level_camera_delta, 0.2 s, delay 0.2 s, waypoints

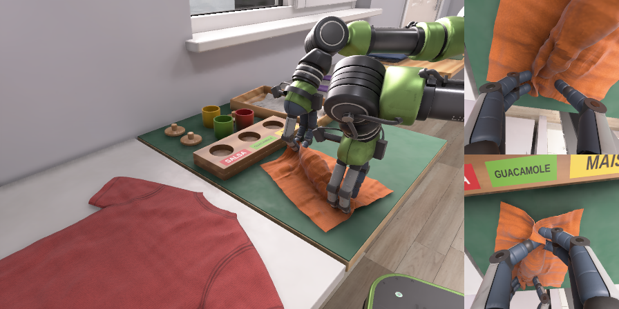R 143 332 613, 1 100 1, 71 -1 70, 0, tips 0 -6 142, 12 4 143, -12 5 144. L 210 364 457, -3 100 -3, 69 4 73, 36, tips 0 30 146, 12 -24 147, -12 -24 147. Base. Camera 1173, -1 50 87, 100 3 0

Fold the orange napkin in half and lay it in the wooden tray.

R500500499500500498500t500524484i500482490m500480488 L495502495499500500464t500466485i500526490m500526490 B501500501
